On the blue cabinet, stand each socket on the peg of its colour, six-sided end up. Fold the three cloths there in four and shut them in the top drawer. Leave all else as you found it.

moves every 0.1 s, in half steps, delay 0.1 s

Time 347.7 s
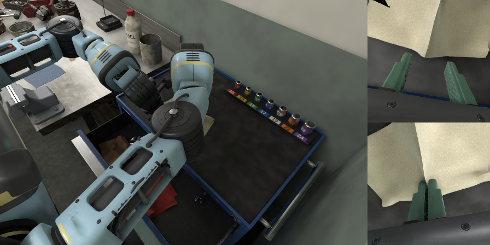C551 R511645388501600500432500574002e502584311 L491649371530591528567500426049e416587403

R500494500
hold
hold
hold
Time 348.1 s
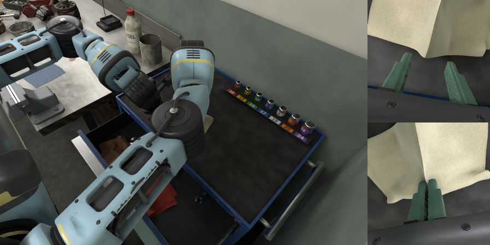C551 R511644388501600500432500574002e502584311 L491649371530591528567500426049e416587403

hold
hold
L502500504
L504498507500500500496
L506498511
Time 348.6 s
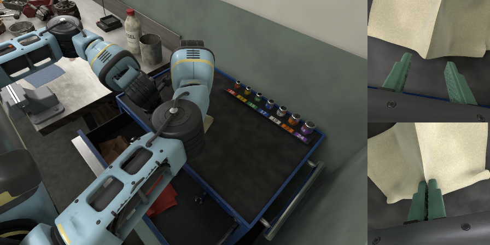C551 R511644388501600500432500574002e502584312 L492649372530591528567501426046e416587403

L508498515500500500493
L510498518
L510498518499500499495
L509500514
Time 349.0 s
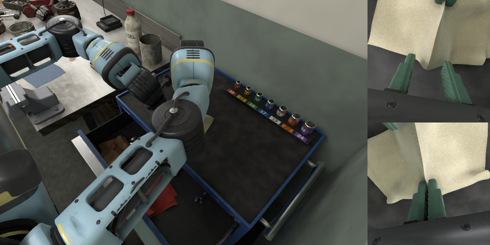C551 R511644388501600500432500574002e502584312 L494648376530591527567500426034e415587404

L509500511
L510504507
L509510503
L508514500
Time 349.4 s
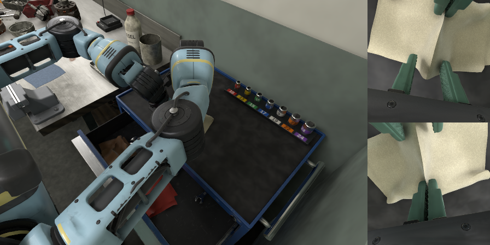C551 R511644388501600500432500574002e502584312 L496649377530591527567500426034e415588404

L508516497
L511514491e512502490
L512512487
L514510485
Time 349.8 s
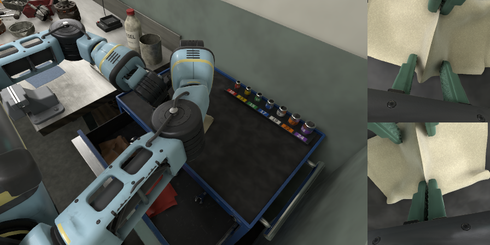C551 R511644388501600500432500574002e501584312 L498652376530591527567500426034e418589402

L514512485
L511510488
L508510491
L504508496
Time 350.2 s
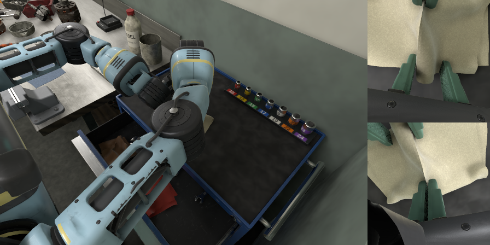C551 R511644388501600500432500574002e501584312 L501654373530591527567500426034e421591399

L503504497
L503502497
L501502499
hold
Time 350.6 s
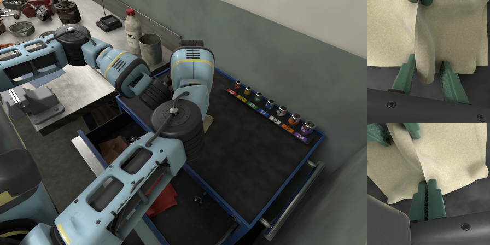C551 R511644388501600500432500574002e501584312 L501655373530591527567500426034e421591399

hold
L500502500500498500500
L500502500500496500500
L499504499500492500500
L499506499499490499500
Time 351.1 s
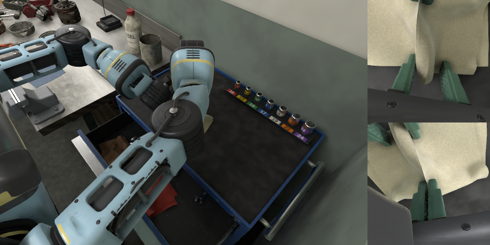C551 R511644388501600500432500574002e501584312 L501656372529591528570500428034e422592398

L500506500499490499500
L500506500499492499500
L500508500499492499500
L499508499499494499500
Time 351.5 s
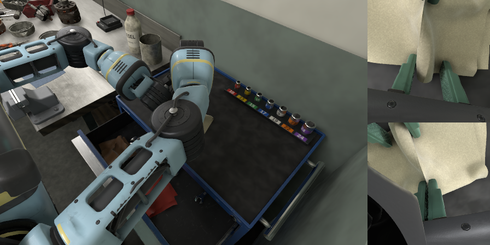C551 R511644388501600500432500574002e501584312 L501656373529591530575498433035e422592398

hold
hold
hold
R501500499 L501510499497500500493
R503502497 L503510497497500500490
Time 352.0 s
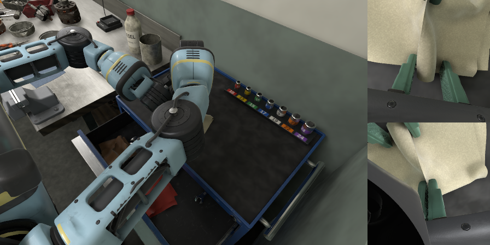C551 R511644388501600500432500574002e502584311 L501656373528591530575498434034e422592397

R506502497 L504510496
R506504497 L505508494497500500490
R506504497 L505508494497500500490
R504504498 L505508494499500499497
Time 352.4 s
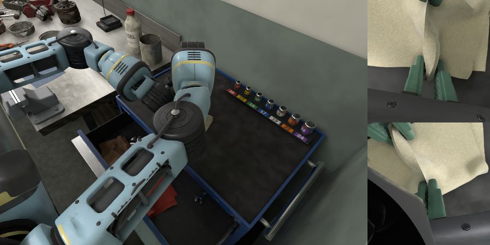C551 R511645387501600500432500574002e503584311 L502656372528591529576498435015e423593397

R503502497 L504508496497502497500
R504504496 L504508496497502497493
R506504497 L504508496
R504504498 L504508496497500500500
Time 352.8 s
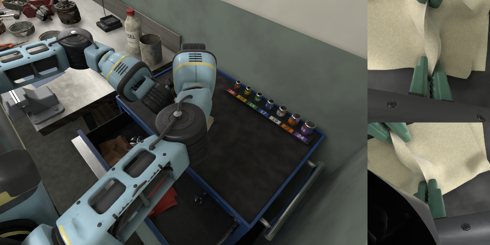C551 R512646386501600500432500574002e504585310 L503656371530591529575496434006e423593397

R503504497 L504508496
R503504497
hold
hold
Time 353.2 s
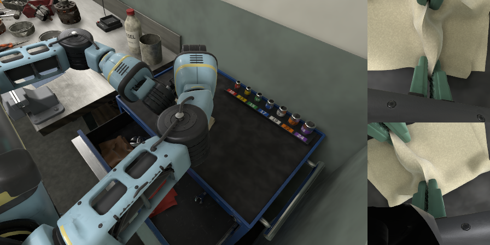C551 R513647386501600500432500574002e504585309 L503656371530591528575496434005e423593396

hold
R503494500499498501500 L500502497
R504486501500496500500 L497492497
R504474501500494500500 L496480499500502503495e500480503
R503464500500492500500 L494466500
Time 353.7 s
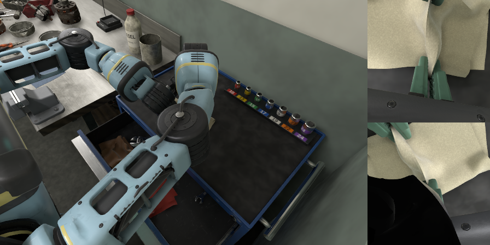C551 R513644386500600500430500572002e504583310 L503654370529592528575496434004e423591397

R501458499500490500500 L491456497502500504500
R501450499500492500500 L487450499503500506500
R498444496500504500500e498464496 L487448499502506504500
R496440493500516500500 L486446498499510504500
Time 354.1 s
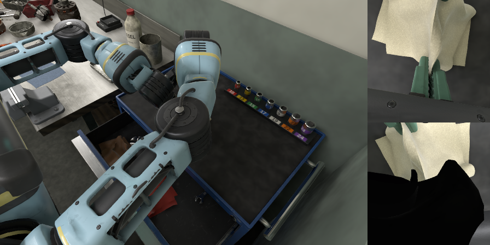C551 R513634385500600500427500568002e504580309 L501645370527592529575499433004e423587397

R491436492500520500500 L483440498499514504500
R490442488500522500500 L482438499497518506500
R488454486500524500500 L480440501497518506500e478464515
R488470486499524501500 L479444499497518503500
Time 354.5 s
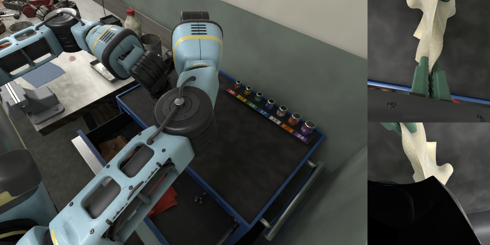C551 R511620383501600500441500580002e505570306 L496629370527593524565500424004e418578401

R488484486500526503500 L479456499497520503500
R487494485500528503500 L479470502497520503500
R487496485497528503500 L482484502499524504500
R490496485497528503500e509488487 L482492502500528503500
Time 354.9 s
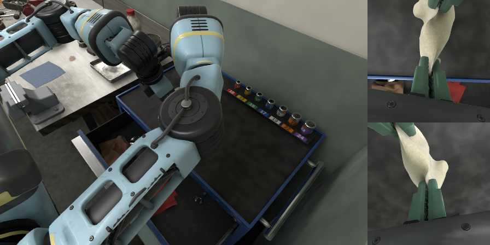C551 R508618380499600500458500591002e508569303 L492622370529594518552500414004e413575404

R488496483500530503500e512486484 L480496503499530501500
R487498482500530503500 L482494505499530501500
R487496482500528503500 L482494505500530503500
R487502482497528503500 L479502505499530504500
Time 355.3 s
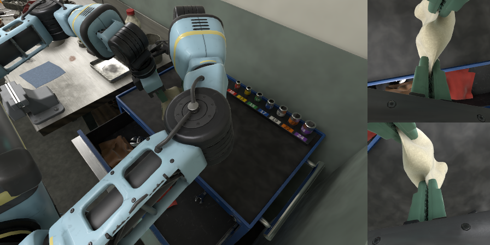C551 R506617376498600501477499597002e510566300 L488621371531594511534500406004e409575407

R487498482497530503500 L480498503500530503500
R484498479499530501500 L480496503500530503500
R482500478500528503500 L479498502499530501500
R479500478500528503500e511488480 L477500501497530503500e476500513
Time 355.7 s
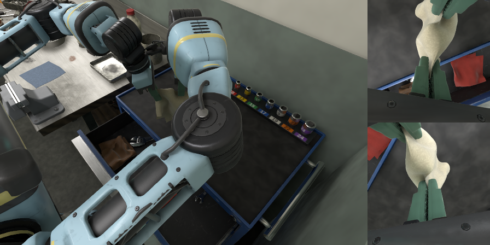C551 R502617371496600501502499600002e514565295 L483620372531595503508500400004e402577411

R475500477499530501500e509484481 L479500499500530503500
R472500474499530501500e511486480 L480500498500530503500
R472500471500528500500 L477502495500530503500
R469500468500528500500 L476500494500530503500
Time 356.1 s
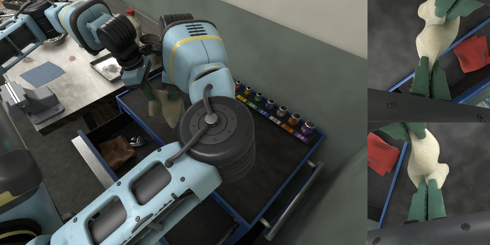C551 R496617366495600502524499597002e516562290 L478621371529596496485500401003e398578414

R465500467499530501500 L474498492501530501500
R462500464499530501500 L473500491501530501500
R463500463499528501500 L473502488500530503500
R462500464499528501500e502480480 L471500487500530503500
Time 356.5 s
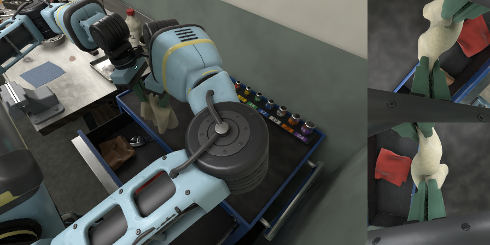C551 R488617358495600503545500589002e518559285 L472620369526596490463500407003e394579415

R462500464499530499500 L471500484499530501500
R462500464499528499500 L468500481499530501500
R462504464499522501500 L467504480500528503500
R462504464499516501500 L470500477501526501500
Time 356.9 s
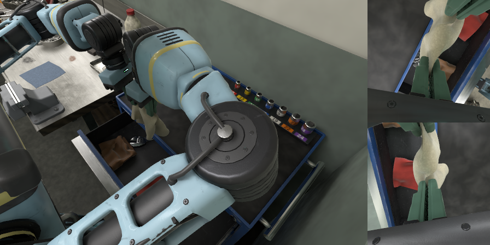C551 R479617351496600503562500579002e518555282 L465620365522596484443500418003e391580416

R462506464500512500500 L467504474501520501500
R462508464500510500500e498484490 L462508470500516500500
R462510464500510500500 L459512467500514500500e487500505
R461512466499512501500 L458514466500514500500
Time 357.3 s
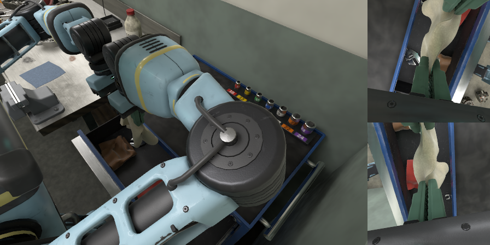C551 R471619343497600504568500573002e518552280 L457622358520596482433500426003e389581417

R465510470500510500500 L464512469500512500500
R472512474499508501500 L468514473499510501500
R481508482499506501500 L475508480499508501500
R487504488500504500500 L484506485
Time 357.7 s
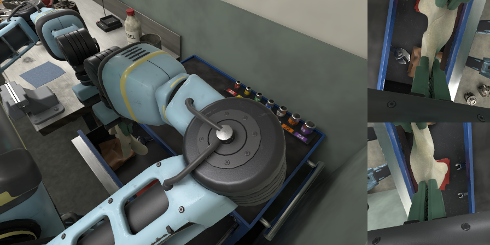C551 R465621337496600504573500568002e518551280 L450624352518596480427500432003e388582418

R493502493 L493504493500502500500
hold
L500498500
hold
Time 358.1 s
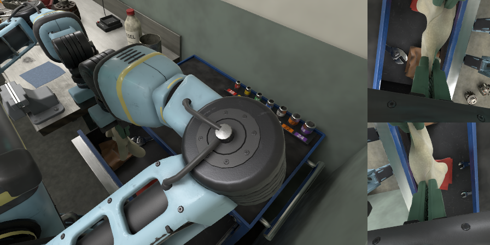C551 R464621336497600504574500568002e517551280 L449625351518596480427500432003e388582418

hold
hold
hold
hold
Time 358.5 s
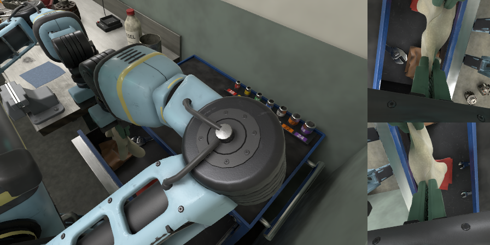C551 R464621336497600504574500568002e517551280 L449625351518596480427500432003e388582418

hold
hold
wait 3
Le499486499
L500502500e496466499
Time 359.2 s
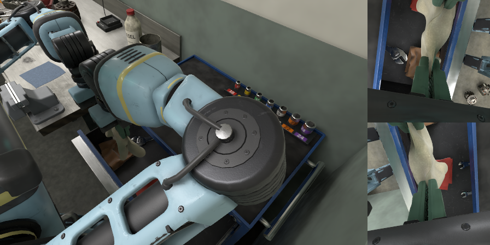C551 R464621336497600504574500568002e517551280 L449625351518596480427500432003e388581418

R500500500 Le491456497
Le491454495
Le491450492
Le494464495
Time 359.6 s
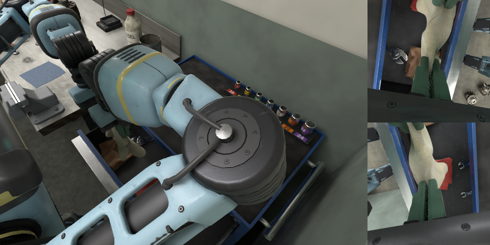C551 R464621336497600504574500568002e517551280 L449625351518596480427500432003e386571417

hold
hold
hold
hold
R501506501 L500506500
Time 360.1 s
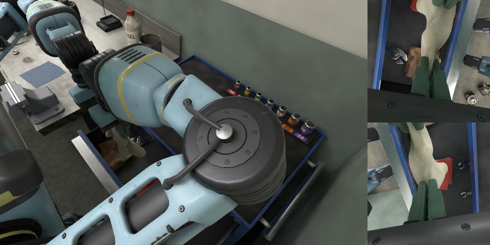C551 R464621336497600504574500568002e518551280 L449625351518596480426500432003e385569417

R501512501 L501512501
R503520503499500501500 L503520503500500503500
R504528501 L502526504
R504534501500500503500 L502534504497500503500
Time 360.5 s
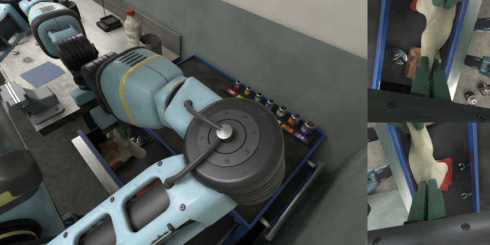C551 R464624337496600503574501568002e518554281 L450628352517597480427499432003e386571417

R504538501500500503500e506520505 L502538504
R503542500499502504500e504520507 L503540503500500503500
R500542500e503520508 L501540501500502503500
R501544499497500503500e505524510 L500542500499502504500
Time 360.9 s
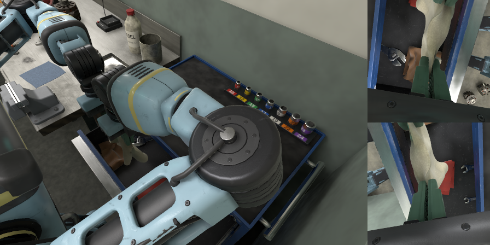C551 R465633337494600503574503567002e520558282 L450637352515597479427497432003e388576417

R500542500499500504500 L499540501
R499542499497500506500 L497542500496500504500
R496540496495500506500 L496540496495500506500
R491542492493500507500 L493540493493500507500
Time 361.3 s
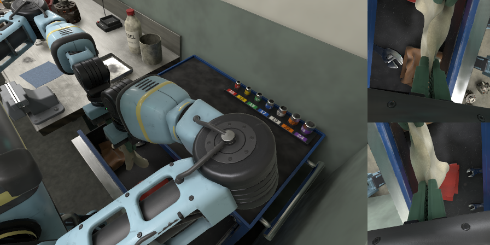C551 R465643337490600501573507567002e521565284 L450646352512597477426493433003e389582417

R488540489492500509500 L488540489492500509500
R485540486492500509500 L485538486492500509500e506522500
R483540484490500510500 L484538485492500509500e504520498
R480536481490500510500 L483536484492500509500
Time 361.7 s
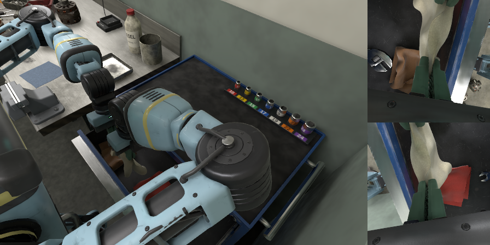C551 R462652334484598494573516567002e522573286 L447655350506596472427485433003e390587417

R478532479492500509500 L481532482492500509500
R475534477492500509500 L475534480490500510500
R477532478492500509500e500522508 L474532478492500509500
R488534489497500503500 L484532485
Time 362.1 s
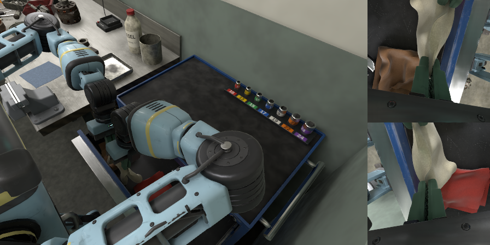C551 R457659329477597488571525566002e522578288 L442663345499594465429475435003e390593417

R504536504505500494500 L496532496501500499500
R516532515512500487500 L510532510508500491500
R526528522516500483500 L522532521514500485500
R533522529519500480500 L529524527518500481500e504498498
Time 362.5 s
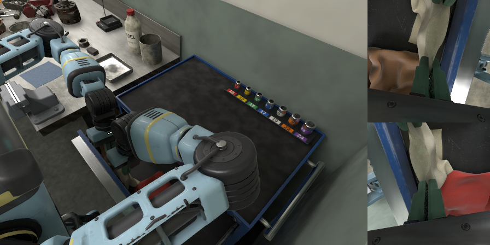C551 R458667331482598493572518567002e521580290 L442670346502595469428480434003e391597417

R535518533521500478500 L533518529519500477500e504494498
R535518533522500477500 L536516531519500477500
R532522530521500478500 L534520531521500478500
R531526529519500480500 L532522530521500478500
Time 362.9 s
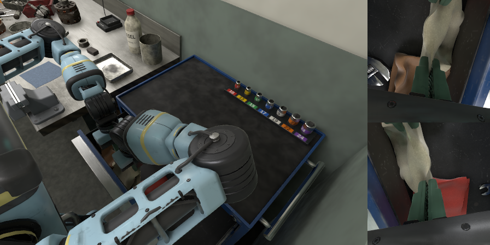C551 R466671338499600508573495568002e519578293 L450674352518597482426501433003e392597416

R529530525519500480500 L531524526519500480500
R528532523519500480500 L528526526519500480500
R525532523518500481500 L526528525518498478500
R522532521515500484500e489522517 L525530523516498480500
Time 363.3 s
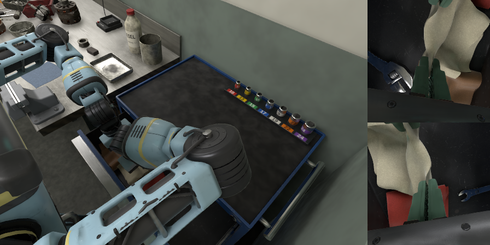C551 R472678343513597522571475566002e517583296 L456680358533595497428522434003e392602415

R520532519512500487500 L523528522515500484500
R519528515511500488500 L519524518512500487500
R514524511508500491500 L515520514510500490500
R509518508505500494500 L510516510507500493500
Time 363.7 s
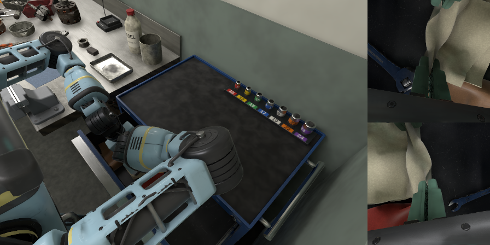C551 R476684347522592531568462563002e516588298 L461686363543590506432537437003e392608414

R506512505503500494500 L507510507504500496500
R504506504 L504504504
L501502501
hold
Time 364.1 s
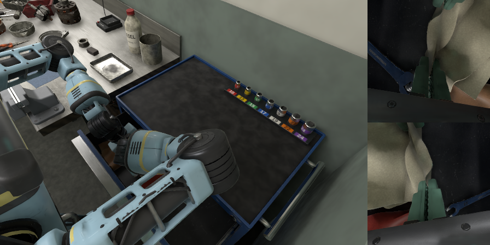C551 R477687348525591533567459562002e515589299 L462688364545589509433540438003e392609414

hold
R501500499500500500510 L500500500500500500510
R501500499500500500508 L500500500501500499507
R500500500
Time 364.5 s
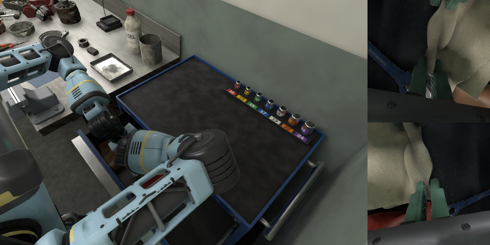C551 R477687348525591533567459562010e515589298 L462688364546589509433541438010e392609414

R499500501500500500497
hold
R500500500500500500506
hold
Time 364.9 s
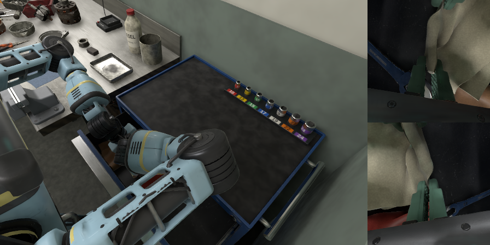C551 R477687348525591533567459562010e515590298 L462688364546588509433541438010e392609414

hold
R500500500500500500497
hold
hold
R500500500500500500509
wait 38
R500500500500500500509 L500500500499500501508
hold
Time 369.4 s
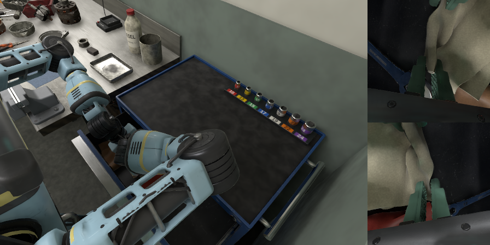C551 R477687348525591533567459562011e515590298 L462688364545589509433540438018e392609414

hold
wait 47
R500500500500500500508 L500500500500500500508
hold
hold
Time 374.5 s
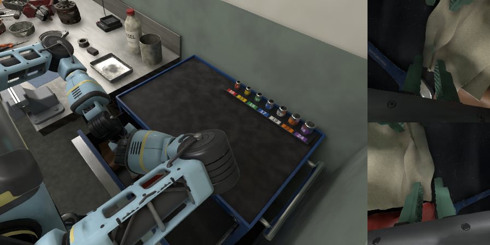C551 R477687348525591533567459562019e515590298 L462688364545589508433540438021e392609414

hold
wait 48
R500494500 L500494500
R500484500 L500486500e500486503
R501472499 L499474501e499478504
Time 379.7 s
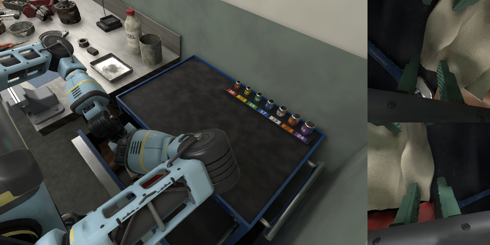C551 R477685348525591533567459562026e515588298 L462687364545589508433540438026e392608414

R501464499 L499466501e497476506
R501456499 L497460503e496472507
R501448496499500501500 L496452502e495466509
R503444491496500504500 L493448502497500503500e493462510
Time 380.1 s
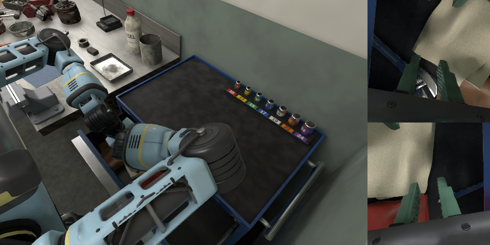C551 R478675348525591532567460562026e517580296 L462677364545589508433540438026e391601415

R501444487495500506500 L490448502495500506500
R501446484493500507500 L487450502493500507500
R501444484493502507500 L486448503495500506500
R502446483493502507500e506452470 L485450505495500506500
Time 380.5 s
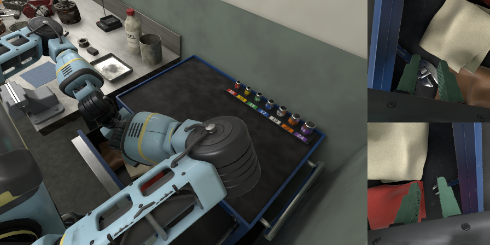C551 R478663344520594528569466564026e519571290 L459666365542591504431535436026e388593418

R508448483493500507500e506452467 L483450506495500509500
R512450484489500509500 L483450509493500513500
R515454484483500512500 L485454510493500516500
R522452485483500512500 L486452515495498520500
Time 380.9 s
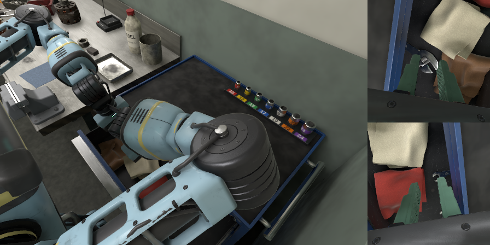C551 R480652341513597520571476566026e521561282 L456655367534594500429526435026e384584419

R528454485483502512500 L484456517494498524500
R532456486483502512500 L485456522494498524500e491458497
R535458489483500512500 L484458523492498523500e493464496
R535466492486500509500 L486462520494500519500
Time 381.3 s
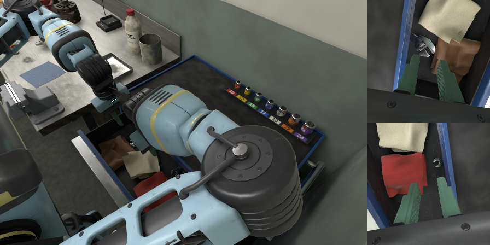C551 R487641337505600508573491568026e523558273 L452645371517598496427510433026e382575418

R529474492488500507500 L488470519495500517500
R524478495492500506500 L493476516496498513500
R517488497494500503500 L496484510497498509500
R508496497
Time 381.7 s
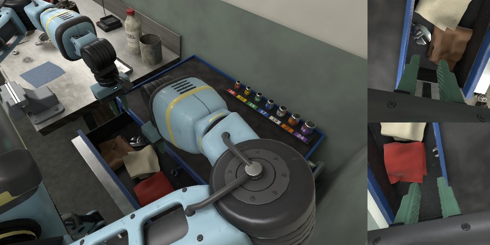C551 R492637336500600501573499568026e525558270 L450639374507599492427500432026e382573418

L499498501
hold
hold
L493508499503500503504
L486516498504500504513
